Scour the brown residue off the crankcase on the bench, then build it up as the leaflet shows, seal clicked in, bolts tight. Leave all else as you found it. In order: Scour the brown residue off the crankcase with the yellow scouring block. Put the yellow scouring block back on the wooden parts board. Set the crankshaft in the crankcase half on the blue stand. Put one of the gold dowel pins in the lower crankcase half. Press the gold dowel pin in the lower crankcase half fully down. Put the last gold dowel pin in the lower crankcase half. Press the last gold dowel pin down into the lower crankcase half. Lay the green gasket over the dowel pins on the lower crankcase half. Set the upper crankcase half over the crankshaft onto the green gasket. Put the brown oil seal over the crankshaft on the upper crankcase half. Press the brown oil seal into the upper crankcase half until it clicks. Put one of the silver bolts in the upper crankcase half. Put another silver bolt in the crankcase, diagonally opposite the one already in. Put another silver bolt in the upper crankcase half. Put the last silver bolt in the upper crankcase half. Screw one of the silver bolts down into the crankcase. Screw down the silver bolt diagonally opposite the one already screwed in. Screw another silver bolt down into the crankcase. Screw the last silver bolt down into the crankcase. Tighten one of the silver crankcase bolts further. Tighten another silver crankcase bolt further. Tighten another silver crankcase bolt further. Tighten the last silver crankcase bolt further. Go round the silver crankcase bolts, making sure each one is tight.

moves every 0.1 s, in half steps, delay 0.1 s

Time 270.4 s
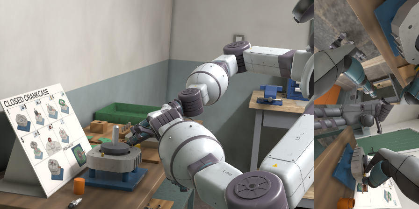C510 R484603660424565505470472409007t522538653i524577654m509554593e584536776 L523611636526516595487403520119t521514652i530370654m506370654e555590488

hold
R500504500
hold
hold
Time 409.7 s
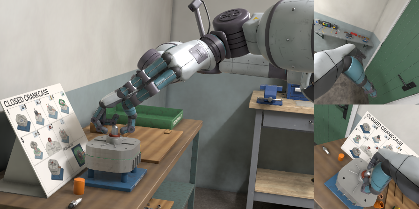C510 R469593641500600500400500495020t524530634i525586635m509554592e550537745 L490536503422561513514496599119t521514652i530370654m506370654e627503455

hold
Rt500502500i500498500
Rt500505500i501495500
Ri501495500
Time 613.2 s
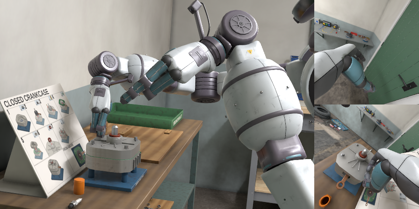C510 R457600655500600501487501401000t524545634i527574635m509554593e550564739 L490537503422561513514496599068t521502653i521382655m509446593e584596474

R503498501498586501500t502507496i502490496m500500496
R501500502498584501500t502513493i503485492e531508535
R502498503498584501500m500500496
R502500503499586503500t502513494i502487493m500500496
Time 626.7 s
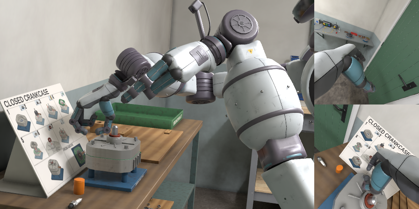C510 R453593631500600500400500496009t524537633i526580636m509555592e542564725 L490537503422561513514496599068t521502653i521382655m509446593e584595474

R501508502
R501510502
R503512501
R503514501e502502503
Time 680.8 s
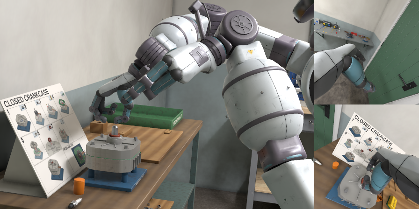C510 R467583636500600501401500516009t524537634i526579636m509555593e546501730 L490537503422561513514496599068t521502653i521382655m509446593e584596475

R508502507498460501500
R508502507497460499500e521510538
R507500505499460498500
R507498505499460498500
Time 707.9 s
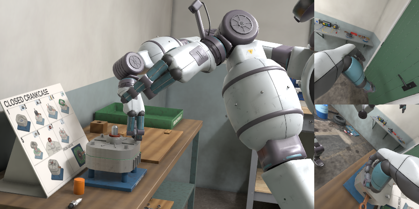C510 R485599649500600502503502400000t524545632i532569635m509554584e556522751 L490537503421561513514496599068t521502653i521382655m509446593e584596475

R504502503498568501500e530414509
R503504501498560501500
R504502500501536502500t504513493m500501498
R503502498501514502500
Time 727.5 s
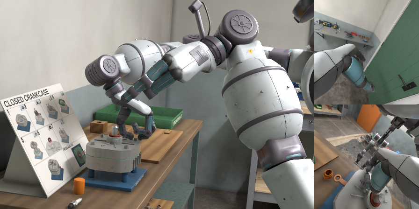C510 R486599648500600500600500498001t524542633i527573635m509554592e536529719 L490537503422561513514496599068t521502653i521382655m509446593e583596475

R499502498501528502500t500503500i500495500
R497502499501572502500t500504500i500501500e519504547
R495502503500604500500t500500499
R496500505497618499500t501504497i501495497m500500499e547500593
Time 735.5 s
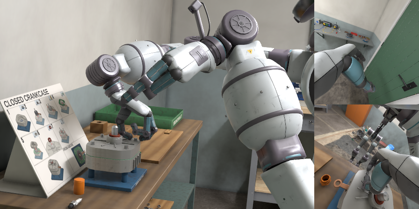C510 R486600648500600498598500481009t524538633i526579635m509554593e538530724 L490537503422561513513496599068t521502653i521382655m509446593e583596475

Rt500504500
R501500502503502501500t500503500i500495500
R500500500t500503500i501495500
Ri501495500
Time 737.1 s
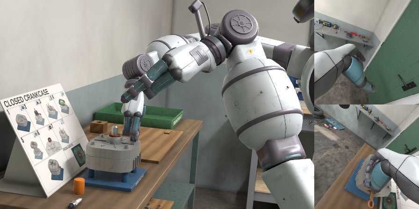C510 R485600650501600501477501403000t525546633i529571635m509554586e559518754 L490537503422561513514496599068t521502653i521382655m509446593e583596475

R502500499499552503500
R502500499498528501500m500500496
hold
hold
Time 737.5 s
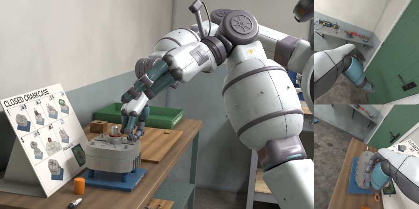C510 R485600650500600500449500414000t524546633i530570635m509554581e563505754 L490537503422561513514496599068t521502653i521382655m509446593e584596475

Rm500502498
Rt502511495i500489494m500501499
Rt501504498i500496498m500500501
R501500497500502500500t500499500i500501500e499488494
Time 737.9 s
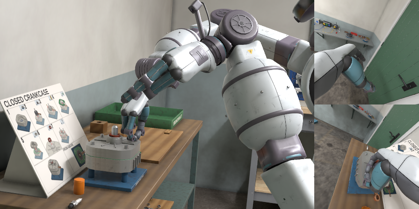C510 R485600650500600500449500414000t524546633i529570635m509555579e563505754 L490537503422561513514496599068t521502653i521382655m509446593e584596475

Rm500499501
R501500497500502500500t500499500i500502500
R501500497500502500500t500499500
Rt500497500i500503500
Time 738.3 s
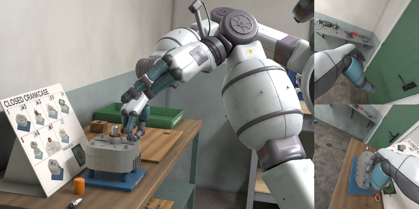C510 R485600650500600500448500415000t524544633i529572635m509554580e563503754 L490537503422561513514496599068t521502653i521382655m509446593e583596475

R500500500t500493500i499506500m500500504
Rt501492500i498506500m500500507
Rt501495500m500500508
Rt500499500i498502500m500500508
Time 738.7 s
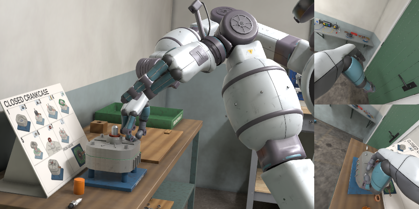C510 R485600649500600500448500415009t524537633i528578635m509554585e563503754 L490537503422561513514496599068t521502653i521382655m509446593e583596475

hold
Rm500501504
hold
hold
R501498502500476500500
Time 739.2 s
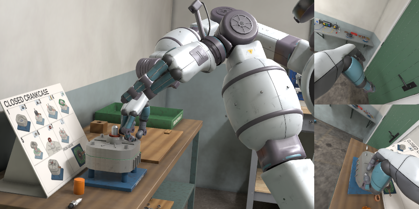C510 R485600650500600500448500415009t524537633i526579635m509554592e563503754 L490537503422561513514496599068t521502653i521382655m509446593e583596475

R501498502500452500500
R502502503500436500500e482592508
R500502500500428500500
R500502496499418498500e461568471
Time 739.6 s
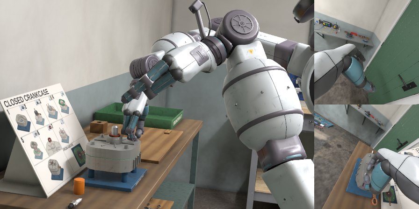C510 R485599650500600501472501404010t524537633i526579635m509555593e562515756 L490537503422561513514496599068t521502653i521382655m509446593e583596475

R502500495499414498500
R502500495501412497500e446540441
R503502496502414499500
R500500496502414499500e446520427
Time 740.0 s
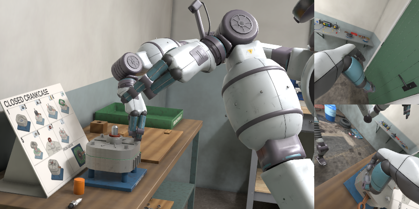C510 R486599650499600500529500404010t524537633i526579635m509555593e554527749 L490537503422561513514496599068t521502653i521382655m509446593e583596475

R501502497502414499500e448508423
R503500496502412499500
R503500496503412498500e453502419
R503502498503412498500e460496424
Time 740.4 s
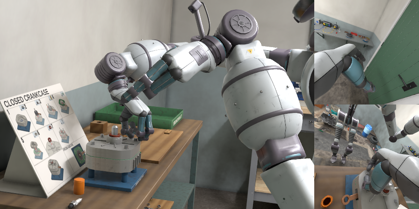C510 R486599649499600499578500438010t524537633i526579635m509555593e544530735 L490537503422561513513496599068t521502653i521382655m509446593e583596475

R502500499503414498500
R502500499503424501500e475486443
R503502498503454501500
R502498499504482500500
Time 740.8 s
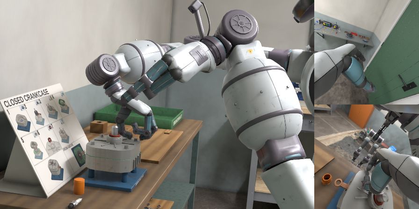C510 R486599649500600499599500485010t524537633i526579635m509555593e537530722 L490537503422561513513496599068t521502653i521382655m509446593e583596475

hold
R498500501
R498502501500500500500i500499500
R499502498t500504500i500496500
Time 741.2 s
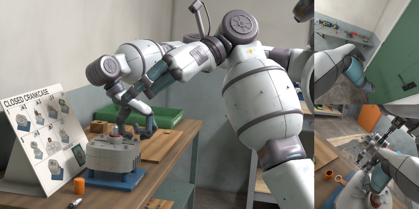C510 R487599649500600501600500499010t524537633i526579635m509555593e536528720 L490537503422561513514496599068t521502653i521382655m509446593e584596475

R498502497t500505500i500495500
R498500497500502500500i500495500
Rt500503500i501495500
R500500500498502501500t500502500i501495500
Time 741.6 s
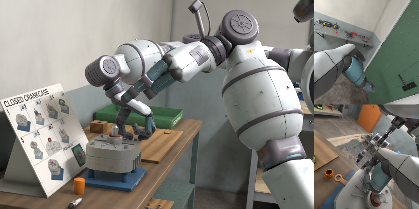C510 R486600649500600500600500499003t524541633i527574635m509555593e536529719 L490537503422561513514496599068t521502653i521382655m509446593e584596475

R501502502498504501500t500503500i500498500
R498502501500526500500t500503500i500501500
R497502499500554500500t500504500e515506535
R496500500500554500500t500500499i500498499
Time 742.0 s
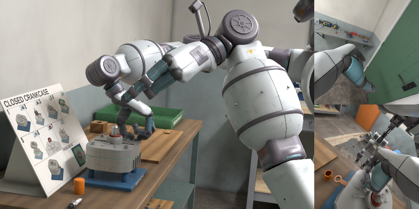C510 R486600648500600500600500491000t524544633i527572636m509555593e537530721 L490537503422561513514496599068t521502653i521382655m509446593e584596475

Rt501505497i502491496m500499498
R500500500497508499500t502511494i503485493m500499496
Rt502514493i503483491
Rt502514493m500500496
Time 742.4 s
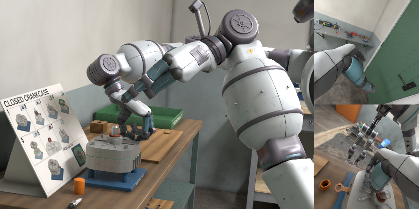C510 R486600648500600500595500468000t524546632i528571636m509554591e539530725 L490537503422561513514496599068t521502653i521382655m509446593e583596475

R498500501500508500500t502515493i502483491m500500496
R498502501500538500500i502483490m500500496e513500527
R496502500500558500500m500500496
R497502502500542500500
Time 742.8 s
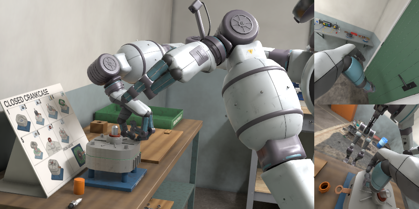C510 R486600648500600500591500458000t525546633i527571636m509554586e540530728 L490537503422561513514496599068t521502653i521382655m509446593e583596475

R499502503500516500500m500500496
hold
hold
R498502501500534500500t505513493m500501498e516498528
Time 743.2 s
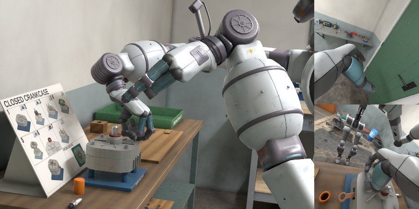C510 R486600649500600500581500442000t522547632i532570636m509554581e542531732 L490537503422561513514496599068t521502653i521382655m509446593e583596475

R498502501500560500500
R498502501498550501500e526496543
R498502501498522501500
hold
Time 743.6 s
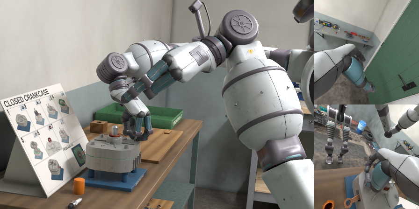C510 R486600649500600500562500422000t522547632i532570636m509555579e546530739 L490537503421561513514496599068t521502653i521382655m509446593e583596475

Rt506514493m500501499
hold
R500502500500516500500
R498502501500548500500e530490541
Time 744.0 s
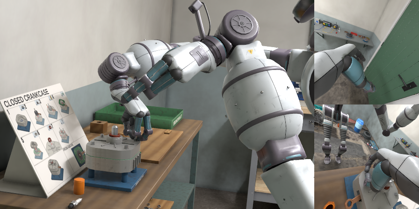C510 R486600649500600500560500420000t523547632i532570636m509556579e547530740 L490537503422561513514496599068t521502653i521382655m509446593e583596475

R498502501500556500500
R500502500500534500500
R500502500
R499502498500502500500
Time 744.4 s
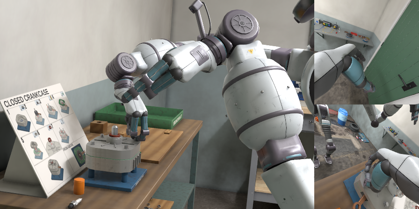C510 R485600649500600500536500407000t523547632i532570636m509556579e551528746 L490537503422561513514496599068t521502653i521382655m509446593e583596475

Rt507514493i499484489
hold
R500502500500504500500
R498504501500532500500i503486491e520486523
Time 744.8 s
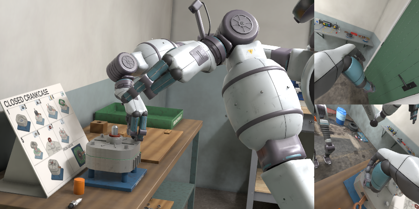C510 R485599649500600500534500406000t524546633i527570636m509556579e552528747 L490537503422561513514496599068t521502653i521382655m509446593e583596475

R499504503500558500500
R502504503498548501500
hold
hold
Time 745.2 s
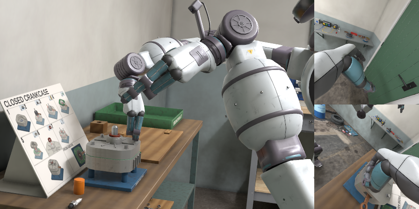C510 R485599649500600500507500400000t526546633i527570635m509556579e556525752 L490537503422561513514496599068t521502653i521382655m509446593e583596475

hold
R503504501500500500500
hold
hold
R503504501500532500500e517470514
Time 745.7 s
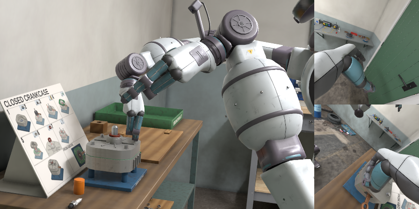C510 R485599649500600500506500400000t526546633i527570635m509556579e557524752 L490537503422561513514496599068t521502653i521382655m509446593e583596475

R504504503500560500500
R504502503500550500500
hold
R503504498499504498500
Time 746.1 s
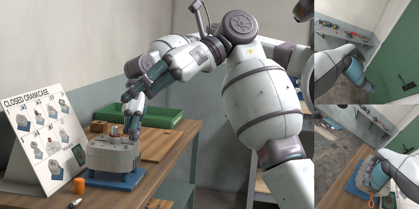C510 R485599649500600500478500402000t526546633i527570635m509556579e561517755 L490537503422561513514496599068t521502653i521382655m509446593e583596475

hold
hold
R504502500501524502500e511464503
R503502501501550502500t503515491i503486492
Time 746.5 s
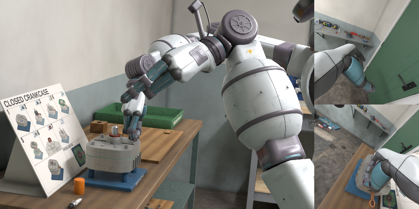C510 R485599650501600500476500403000t526546633i527570635m509556578e561517755 L490537503422561513514496599068t521502653i521382655m509446593e583596475

R504502500500552500500e514416488
R504502500500530500500
R505502497500510500500i500485491
R505502497
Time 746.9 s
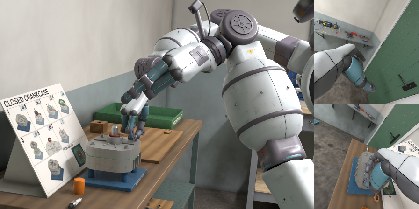C510 R485599650500600500450500414000t526546633i531569635m509556578e563504754 L490537503422561513514496599068t521502653i521382655m509446593e583596475

hold
Rt503513493i502488493
R502502499t501505498i501495498
Rt500499500i501500500
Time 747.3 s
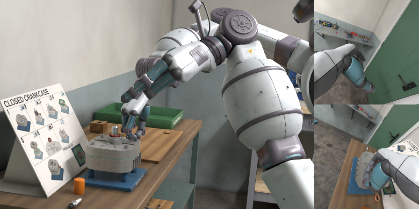C510 R485599650500600500449500414000t526545633i528569635m509556578e564504754 L490537503422561513514496599068t521502653i521382655m509446593e583596475

Ri500501500
Rt500499500
Rt500498500i500502500
Rt500497500i500503500
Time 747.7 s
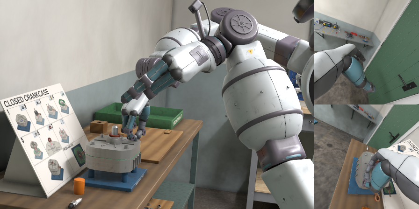C510 R485599650500600500449500414000t526544633i528570635m509556578e564504754 L490537503422561513514496599068t521502653i521382655m509446593e583596475

Rt500493500i500508500m500499503
Rt499494500i498508500m500500507
Rm500500507
Rm500500507
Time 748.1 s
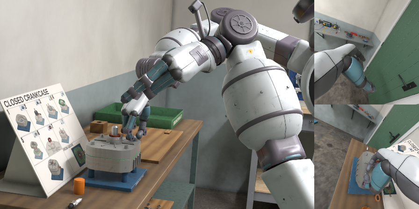C510 R485599650500600500449500414007t525539633i528577635m509555581e564504754 L490537503422561513514496599068t521502653i521382655m509446593e583596475

Rm500500506
Rm500499506
hold
Rm500499503
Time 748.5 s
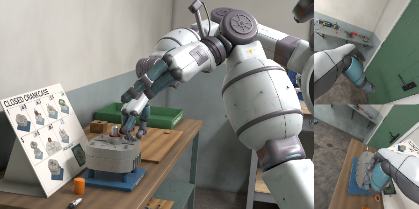C510 R485599650500600500449500414010t525537633i526580635m509555590e564504754 L490537503422561513514496599068t521502653i521382655m509446593e583596475

hold
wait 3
R499502498
hold
hold
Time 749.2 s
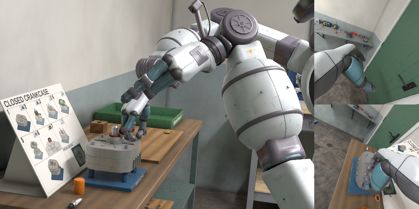C510 R485600649500600500449500414010t525537633i526580635m509554593e563504754 L490537503422561513514496599068t521502653i521382655m509446593e583596475

hold
R500500500500476500500
R502500499500452500500
R500502500500438500500e480590504
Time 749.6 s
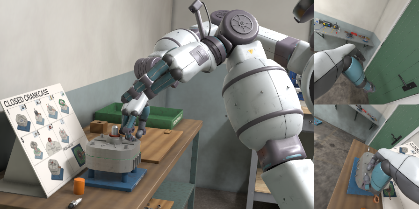C510 R485599649500600500458500409010t525537633i526580635m509554593e563506755 L490537503422561513514496599068t521502653i521382655m509446593e583596475

R497500499500428500500e469578485
R500500496499420498500e460568470
R502500495499414498500
R502500495500414500500e446540441
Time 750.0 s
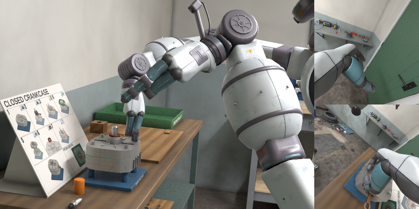C510 R485600649499600500508500400010t525537633i526580635m509554593e558523753 L490537503422561513514496599068t521502653i521382655m509446593e583596475

R501500497502414499500
R501498497502414499500e445514425
R503500496502414499500
R503500496502414499500e452500422
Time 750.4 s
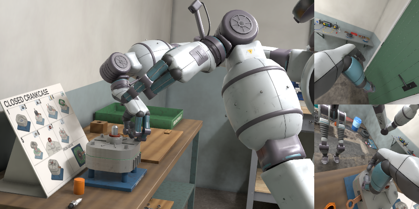C510 R486599649499600499563500422010t525537633i526580635m509554593e548530742 L490537503422561513513496599068t521502653i521382655m509446593e583596475

R503500498503414498500
R502498499504414500500e459492422
R503502498504414500500
R502500499503424501500e471488440
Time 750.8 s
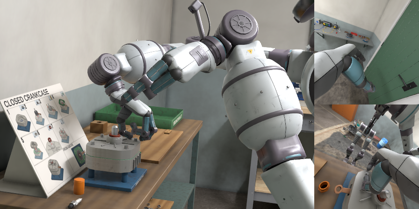C510 R486600648499600499596500471010t525537633i526580635m509554593e539531727 L490537503422561513513496599068t521502653i521382655m509446593e583596475

R502500499503454498500
hold
R501498502503498501500
R499500503
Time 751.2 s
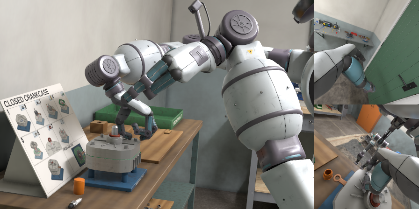C510 R486599648500600500600500499010t525537633i526580635m509554593e536529719 L490537503422561513514496599068t521502653i521382655m509446593e583596475

Ri500499500
Rt499504500i500496500
R502498499i500495500
Rt500504500i501495500
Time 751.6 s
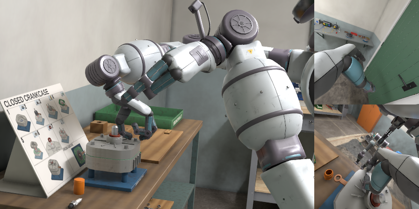C510 R486599648500600500600500499007t524539633i526578635m509554593e536529719 L490537503422561513514496599068t521502653i521382655m509446593e583596475

R501498502500502500500t500503500i500495500
Ri500495500
R500502500500504500500t500503500i500495500
R499502498500524500500t500503500i501495500
